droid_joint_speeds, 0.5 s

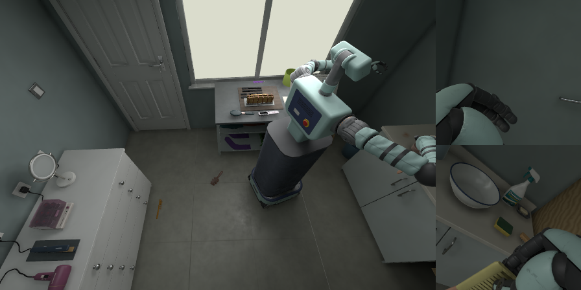R joints 32 104 -42 122 78 -76 110, 406 -463 1076, 2 1 -100, 76 -65 0, 0, tips 12 34 104, 17 45 105, 3 46 105. L joints 60 47 -46 71 -116 9 -122, 706 167 1188, 45 -81 -37, -86 -29 -41, 30, tips 12 -18 105, 17 -60 105, 3 -61 105. Torso joints 346. Base. Camera -765 -551 1996, 16 54 -82, 94 -33 -4

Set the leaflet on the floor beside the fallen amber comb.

[0.00, 0.00, 0.00, 0.00, 0.00, 0.00, 0.00, 1.00, 0.000, 0.000, 0.000, 0.000, 0.000, 0.000, 0.000, 0.000, 0.000, -0.20, 0.39, 0.20, 0.44, -0.64, 0.96, 0.47, 0.63, 0.000, 0.000, 0.000, 0.000, 0.000, 0.000, 0.000, 0.000, 0.000, 0.000, 0.000, 0.000, 0.000]
